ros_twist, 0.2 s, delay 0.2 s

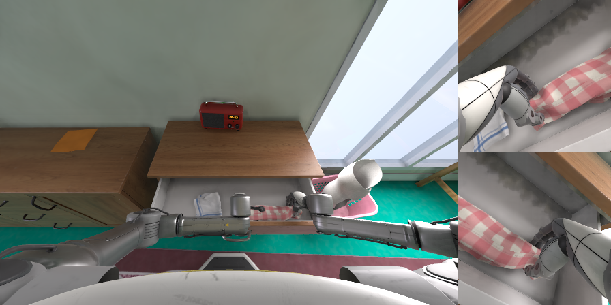R 407 -326 728, -24 5 -97, 97 3 -24, 50, tips 13 18 134, 25 84 136, 6 84 136, -11 84 131. L 403 -70 728, -24 -6 -97, -97 -3 24, 50, tips 13 -17 134, 25 -84 135, 6 -84 135, -12 -84 131. Base. Head 0 50. Camera 131 -2 1530, 64 0 -77, 0 -100 0

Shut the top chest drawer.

right_twist: {linear: {x: -0.001, y: -0.001, z: 0.076}, angular: {x: 0.00, y: 0.00, z: 0.00}}
right_gripper: {position: 0.050}
right_thumb: {thumb_x: 0.000, thumb_y: 0.000, thumb_z: 0.000}
right_index: {index_x: 0.000, index_y: 0.000, index_z: 0.000}
right_middle: {middle_x: 0.000, middle_y: 0.000, middle_z: 0.000}
right_ring: {ring_x: 0.000, ring_y: 0.000, ring_z: 0.000}
left_twist: {linear: {x: -0.002, y: 0.002, z: 0.079}, angular: {x: 0.00, y: 0.00, z: 0.00}}
left_gripper: {position: 0.050}
left_thumb: {thumb_x: 0.000, thumb_y: 0.000, thumb_z: 0.000}
left_index: {index_x: 0.000, index_y: 0.000, index_z: 0.000}
left_middle: {middle_x: 0.000, middle_y: 0.000, middle_z: 0.000}
left_ring: {ring_x: 0.000, ring_y: 0.000, ring_z: 0.000}
cmd_vel: {linear: {x: 0.000, y: 0.000}, angular: {z: 0.00}}
head: {pan: 0.00, tilt: 0.00}
